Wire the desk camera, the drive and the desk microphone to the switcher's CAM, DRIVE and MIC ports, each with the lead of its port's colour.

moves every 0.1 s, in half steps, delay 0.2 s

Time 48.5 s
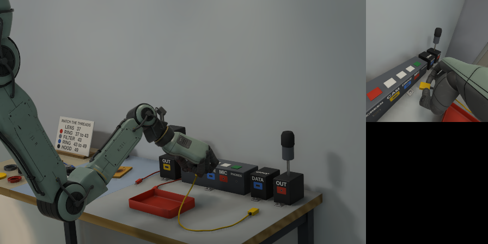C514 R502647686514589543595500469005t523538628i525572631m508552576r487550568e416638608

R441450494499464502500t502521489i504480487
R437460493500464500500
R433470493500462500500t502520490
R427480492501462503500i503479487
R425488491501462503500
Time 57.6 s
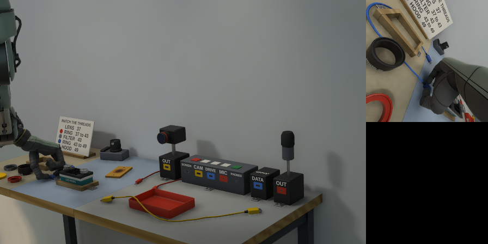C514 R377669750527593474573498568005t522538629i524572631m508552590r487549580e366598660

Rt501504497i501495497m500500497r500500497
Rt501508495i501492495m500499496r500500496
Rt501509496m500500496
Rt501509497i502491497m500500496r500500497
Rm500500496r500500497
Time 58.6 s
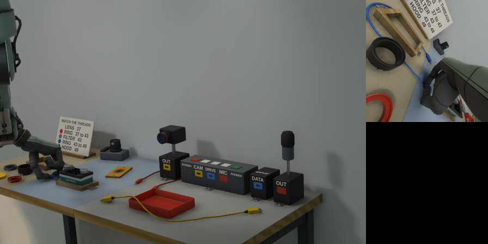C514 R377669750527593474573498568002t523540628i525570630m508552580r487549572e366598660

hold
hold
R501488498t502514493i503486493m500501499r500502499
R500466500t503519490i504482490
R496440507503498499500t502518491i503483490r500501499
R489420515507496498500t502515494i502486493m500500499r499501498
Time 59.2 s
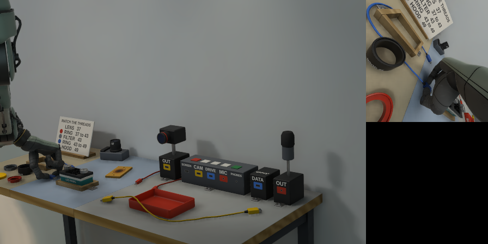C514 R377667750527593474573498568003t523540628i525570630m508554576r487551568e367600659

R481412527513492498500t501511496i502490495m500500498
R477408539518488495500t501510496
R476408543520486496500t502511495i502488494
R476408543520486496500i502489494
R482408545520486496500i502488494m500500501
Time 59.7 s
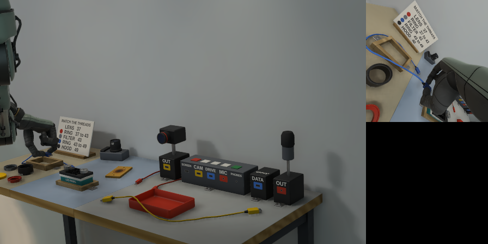C514 R373645758530594487567488573003t522540629i525570631m508554574r486552566e364600658

R490408545520484496500t502509496i501490495
R502410540521480498500t501510495i501489494r500500501
R513414531521478498500t502513494i502487493
R529440501517480499500t502515493i503486492
R541466471511484499500t502517492i503484491
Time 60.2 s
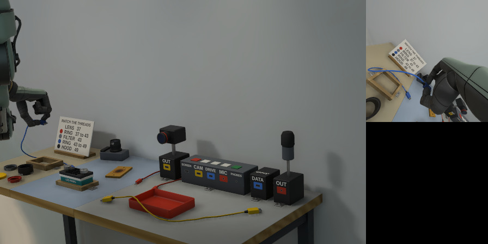C514 R370619771533594511554472579003t522540629i524570631m508554575r486552567e364599659

R544478455507486498500t503520489i503481488
R549486444507488498500t503520489i501480487
R555494433504490499500
R562498425503490499500
R565500420501490498500
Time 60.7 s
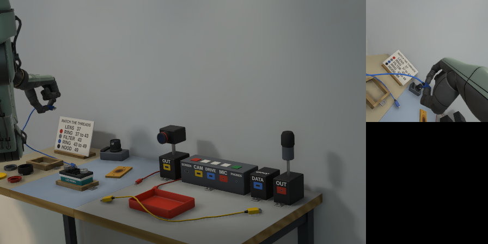C514 R382610761531592525542463583003t522540629i525570631m508554575r486552567e374616647

R567500416501490498500
R567498416503488499500
R568500417503488499500
R570502417503488499500
R572502418503488499500
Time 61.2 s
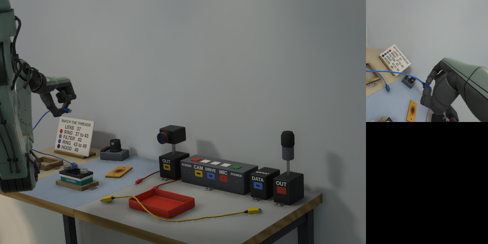C514 R400609739530590532531459586003t522540629i525570631m508554575r486552567e386631630

R575500421503486499500
R577500424503486499500
R577502424503486499500
R576504428503486499500
R574502431502488501500
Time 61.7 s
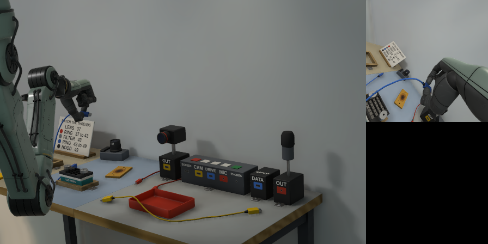C514 R420609717526588540519455587003t522540629i525570631m508554575r486552567e397639613

R571502435502488501500
R570502438504486499500
R571500443504486499500
R570500445502486501500
R569502448500486500500
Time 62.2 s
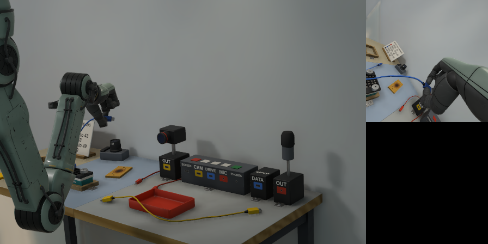C514 R440609699521586546506451587003t522540629i525570631m508554575r486552567e406642600

R572502452500486500500
R576500453500484500500
R580500452500482500500
R587500450499480502500
R592500449499480502500
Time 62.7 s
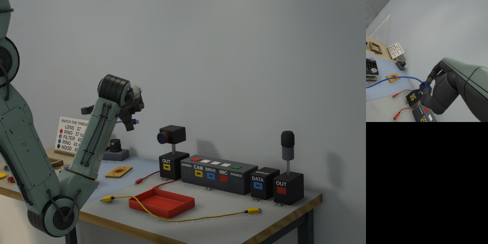C514 R460609685514585550493450586003t522540629i525570631m508554575r486552567e418641596

R588500455498480499500
R575500461498482499500
R556500470498486499500
R536500480498492499500
R515498492
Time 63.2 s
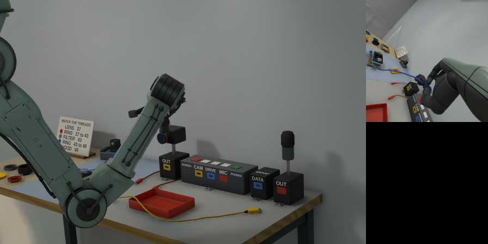C514 R482609672504585552477450584003t522540629i525570631m508554575r486552567e436634595

Rt504518490i504482488
R499500502t503514493i502486491m500500499r500500499
Rt503510496i502490494m500501499
Rt502509496m500500499
Ri502491495
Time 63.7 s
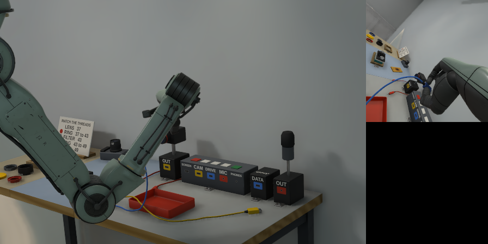C514 R485609671503586552475451583003t524540629i524569631m508554575r486552567e438633595

Rm500500501
hold
R495496503501500503500
R486484510503498503500
R475468519505498506500
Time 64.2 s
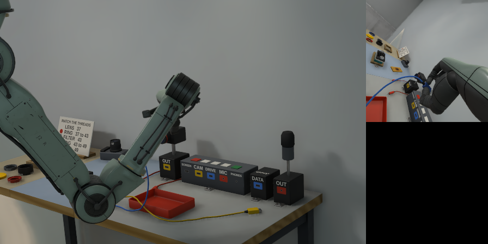C514 R485609671503586552476450583003t524539629i525569631m508555575r486552566e438633595

R461450532508496509500
R449438541512494510500
R444432545513494512500t501511495i502490494r501499501
R441428548513494512500t501513494i502488493
R441428548513494512500t501511495i502490494
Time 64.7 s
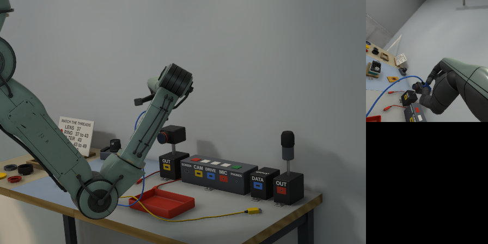C514 R475596679495582558477443579003t524539629i525569631m508555575r486552566e439631600

R442430549513494511500t501513494i502488493
R448432553513494511500t501515493i503486492
R451436556512496510500t501517491i503484490
R456440559510496507500t502519490i504482489
R461444563511496506500t502521489i503480487
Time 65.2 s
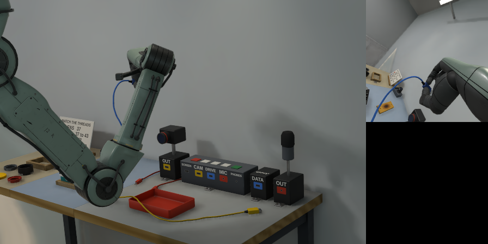C514 R459576694483573566479432571003t524540629i525569631m508555575r487551567e441626611

R466448567511498504500
R471450566510500503500
R473454565508502502500
R477460560508502502500
R484470545506500502500
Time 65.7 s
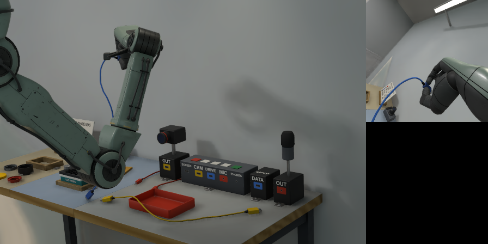C514 R449561712479567571481426564003t523540629i525569631m508555575r487551567e441619625

R491482529
R496492511t503520490i504481488
Rt502516492i503485490m500500499r499501499
Rt501511495i502489494
Rt501509496i502490495
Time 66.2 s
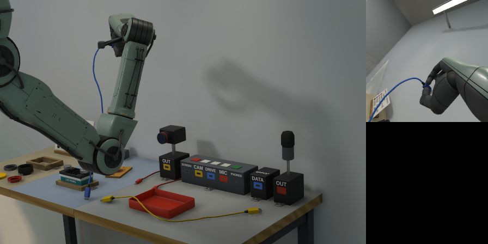C514 R445555721478565573482424562003t523540629i524569631m508555575r487551567e440616630

hold
Rm500500501
hold
hold
hold
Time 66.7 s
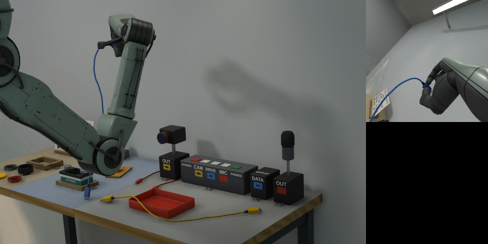C514 R445555721478565573482424562003t523540629i524569631m508555575r486552566e440616630

R515502511
R532504525
R548506540498498499500t501511495i502489494r501499501
R562508549496496499500t501513494i502488493
R575514543496496499500t501515493i503486491
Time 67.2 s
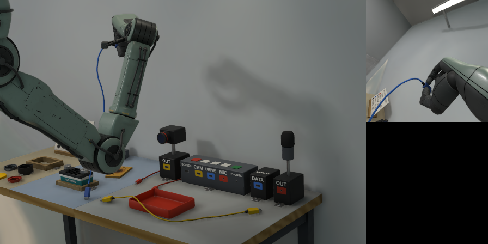C514 R450556725478565573481424562003t523540629i524569631m508555575r486552566e442613632

R583520529497498497500t502517492i504484490
R585530502495498496500t502519490i504482488
R584538474494498494500t502521489i504480487
R580544454494498494500
R573548441492498493500
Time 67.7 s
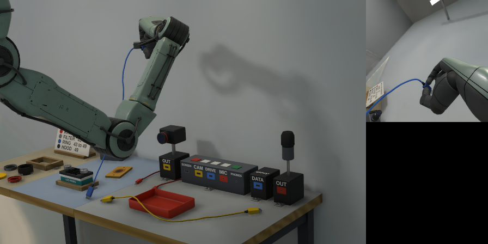C514 R471563731477569568477428565003t523540629i524569631m508555575r487551567e452605631

R569552436492498493500t503519490i503482488
R565552435492496493500t502515492i502484490r500501500
R561554433492494491500t502515493i502485491
R559554433492494491500i503484490
R556556430490492491500t503518491i504483489
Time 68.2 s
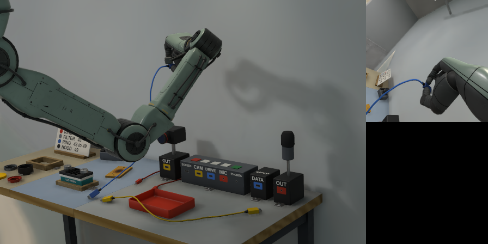C514 R491577714479575563470434569003t523540629i524569631m508555575r487552567e460605620

R552558428490492491500t503520490i503481488
R550560430493492489500t503520489i502480486
R549562432493492489500i504480487
R545566437490490486500
R540574441488488484500
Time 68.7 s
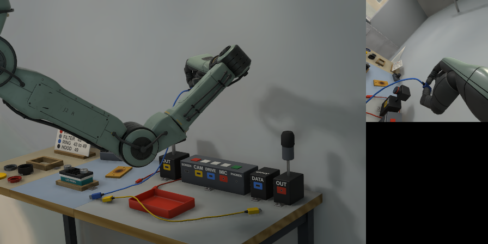C514 R506594694482580557459441570003t522540629i525569631m508555575r487552567e466606610

R532582451487488481500
R525590460484486478500
R515596471483484476500
R509596480483484474500
R503598484486484472500
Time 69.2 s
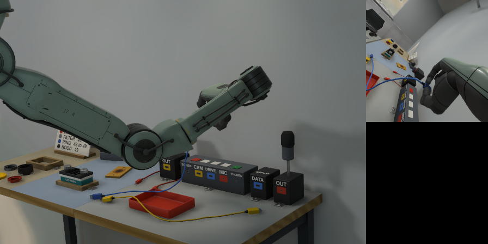C514 R516617680491588546442458570003t522540629i526569631m508555575r487552567e467605606

R502598486486482472500
R502598486488482473500
R502596486490482472500
R500596485491482470500
R500590487492484472500
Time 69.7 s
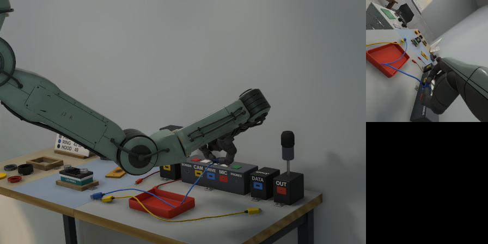C514 R518645675508593535423483562003t522540629i526569631m508555575r487552567e462611607

R501578492495490484500
R501564496496496492500
R501544498499498496500
R498528499
R500514500500500500500t504519490i503481487
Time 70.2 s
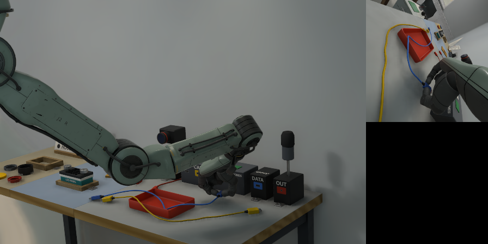C514 R519667672520593531415500553003t522540629i526569631m508555575r487552567e458615607

Rt504515493i502485491m500500499r499500499
Rt503513494i502486492
Rt503516493i502485491
R499506497t502518491i499483489m500500501
Rt502517492i499482489r500500501
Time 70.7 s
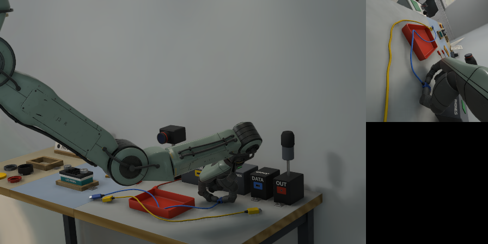C514 R519669673520593532415500553003t524540629i528569630m508555575r486552566e458615607

Rt502508496i495492495m500500501r500500501
Rt501500500i501500500m500500499r500500499
Rt501500500i502501500r500500499
Rt500499500
Ri500502500
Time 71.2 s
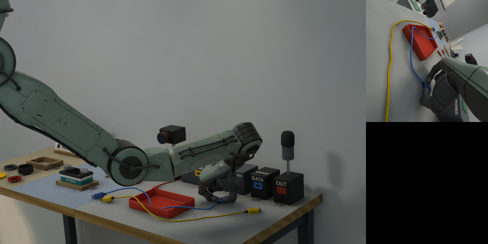C514 R519669673520593532415500553004t524538629i528569630m508555575r486552566e458615607

Rt500498499i501503501
Rt500494500i500509501m500499503r500499503
Rt500491501i499513502m500498508r501497507
Rt499494500i496514502m500498510r501497508
Rt499499500i496512502m500498509r501497508
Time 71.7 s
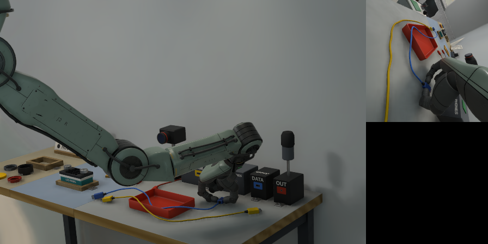C514 R519669672520593532415500553010t524534629i528573629m508554576r486552568e458615607

Rt499502499i494508501m500500507r500499507
Rt499503499i495505501
R499494502i495502502m500501503
R500474500t500501500i497500501r500500501
R500462500500506500500i499496500
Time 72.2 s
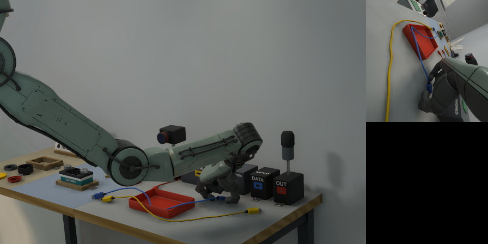C514 R519669672520593532415500553018t522532628i522586630m508552588r487548579e458615607

R498464499497518503500i501494499
R497476501494528505500
R497490501494532506500
R497498501494534506500
R499500502494536506500
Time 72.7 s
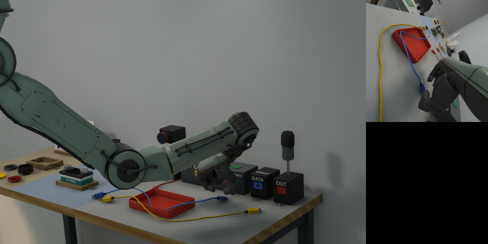C514 R519661672522594526424500565015t522532629i523581631m508553589r487548579e455619606

R499500502494536506500
R498500499496536507500i500499500
R498500499496536507500
R500502500496534507500
R500500500498534508500
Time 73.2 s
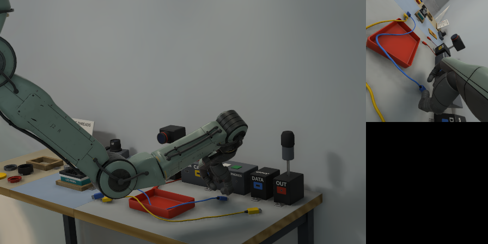C514 R518661672522597512451500587015t522533629i523580631m508553589r487548579e449624604

R500500500497536510500
R500500500497536510500
R500500500499534508500
R501502498499534508500
R501500498499536508500
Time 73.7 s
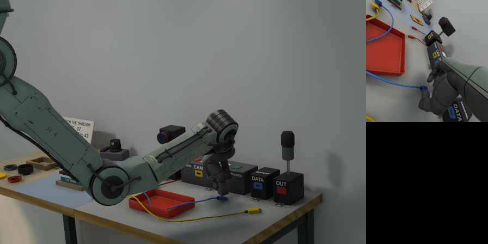C514 R518662671516599502484500599015t522533629i523580631m508553589r487548579e444627604

R500500500499536508500
R501500498501536509500
R499502497501536509500
R501500498502534507500
R501500498502534507500
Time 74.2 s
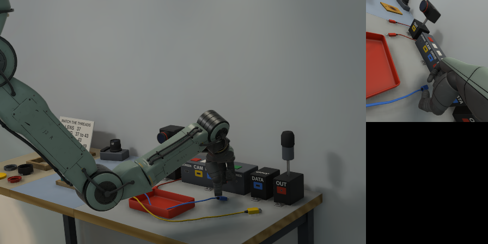C514 R518662671507600498519500598015t522533629i523580631m508553589r487548579e440630603

R499502497504536508500
R501500498504536508500
R501500496504534508500
R499502496506534508500
R499502497506536508500
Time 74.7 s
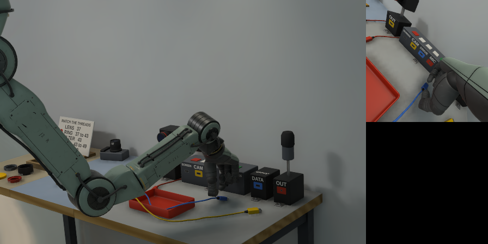C514 R518662670499600501551500586015t522533629i523580631m508553589r487548579e436632602

R499500497505536506500
R499500496506536506500
R499502496506536506500
R499500496507534504500
R499502496507534504500
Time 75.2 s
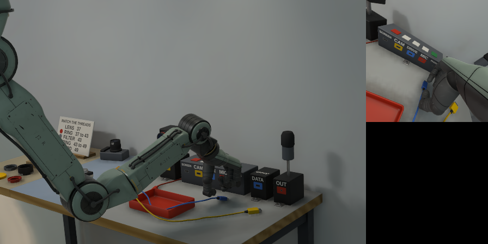C514 R517662669493599508577500563015t522533629i523580631m508553589r487548579e431635601

R499500496507536504500
R499500497508536502500
R497502497508534502500
R497502495510534503500
R497502495510536503500
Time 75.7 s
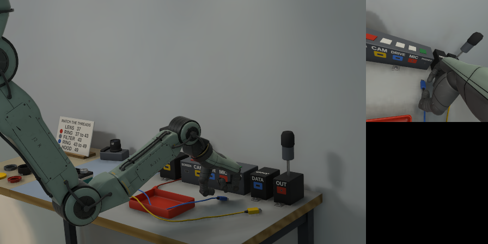C514 R517663669493598518594500534015t522533629i523580631m508553589r487548579e426637600

R497502497508536501500
R497500497508536501500
R497500497508536501500
R497502497509534499500
R497502497509534499500
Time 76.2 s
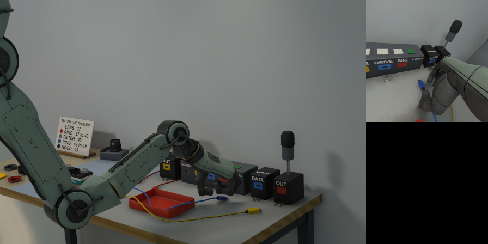C514 R516663668499596527600500503015t522533629i523580631m508553589r487548579e422639600

R497502497509536499500
R496502499509536499500
R496502499507536498500
R496500499508536496500
R496500499508534496500
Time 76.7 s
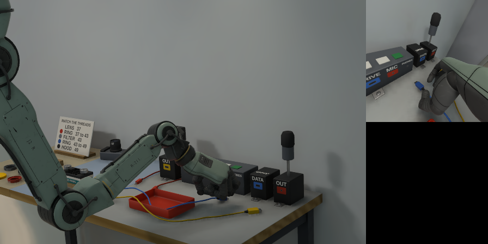C514 R516663667512593535594501466015t522533629i523580631m508553589r487548579e418639601

R494502498506530495500
R496502499505524497500
R498502499505520497500
R498500499503520497500
R498500499503516499500
